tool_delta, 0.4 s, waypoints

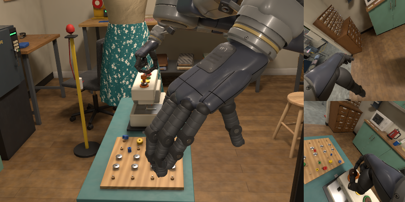R -36 394 1244, 6 99 -12, -90 0 -43, 13, tips 18 27 107, 19 65 109, 7 45 63, -10 42 56, -22 42 51. L 51 210 337, 0 100 0, 95 0 31, 96, tips 15 12 123, 21 -106 124, 4 -106 125, -13 -107 122, -28 -104 102. Base. Camera 661, -2 39 92, 100 4 0

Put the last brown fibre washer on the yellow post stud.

R431483501500500500487t500510496i501490495m500499501r500500501l500500500 L500500500500500500500
